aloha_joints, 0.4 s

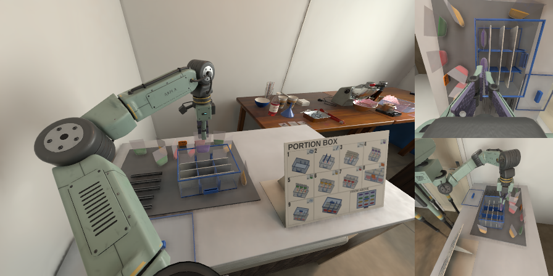R joints -31 112 76 93 -114 -101 31, 690 -175 203, -1 -2 -100, -99 15 1, 2. Torso joints 618. Base. Camera 238 -29 543, 75 -27 -60, -34 -94 0
[-0.537, 1.950, 1.319, 1.621, -1.991, -1.768, 0.545, 0.02, 0.618, 0.000, 0.000, 0.000]

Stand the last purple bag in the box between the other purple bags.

[-0.564, 1.867, 1.415, 1.733, -1.913, -1.647, 0.517, 0.02, 0.618, 0.000, 0.000, 0.000]
